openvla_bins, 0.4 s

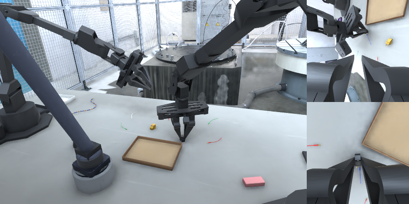R 92 105 664, 6 89 46, -99 11 -9, 11. L -15 -58 719, 77 63 -11, -48 69 55, 15. Camera 1240, -7 -90 -42

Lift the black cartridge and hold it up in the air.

129 126 126 127 129 128 3 128 127 128 129 129 127 57
